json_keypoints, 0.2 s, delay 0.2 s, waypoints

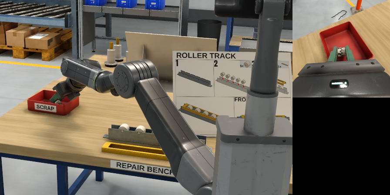R 771 550 894, 45 61 -66, 80 -60 0, 26. Base. Camera -957 193 1520, 94 1 -33, 2 -100 3
{"arm": {"points": [716.8, 477.5, 972.7, 752.4, 564.0, 894.1, 789.2, 536.7, 894.1]}, "base": [0.0, 0.0, 0.000]}

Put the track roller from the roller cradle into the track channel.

{"arm": {"points": [716.0, 477.8, 972.9, 744.5, 570.0, 894.3, 797.0, 530.3, 894.3]}, "base": [-0.2, 0.0, 0.000]}
